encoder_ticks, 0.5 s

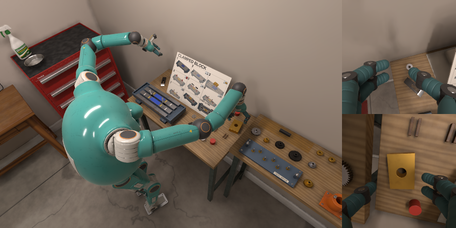R joints 77 31 -38 41 51 -94 -97, 642 -273 78, 5 -11 -99, -39 91 -12, 71, tips 0 -45 146, 12 43 147, -12 44 146. L joints 59 87 -39 113 65 -69 127, 547 386 249, 63 9 -77, -8 -98 -18, 30, tips 0 24 145, 12 -23 146, -12 -23 146. Torso joints 477. Base. Camera 5 -710 1066, 28 56 -78, 82 -56 -11
2926,2406,1613,2511,2625,984,948,71,0,-45,146,12,43,147,-12,44,146,2718,3043,1600,3333,2783,1259,3497,30,0,24,145,12,-23,146,-12,-23,146,477,0,0,2048

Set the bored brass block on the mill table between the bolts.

2927,2409,1614,2519,2625,980,950,72,0,-45,146,12,44,147,-12,44,147,2659,3045,1604,3332,2714,1343,3688,30,0,24,145,12,-23,146,-12,-23,146,476,0,0,2048
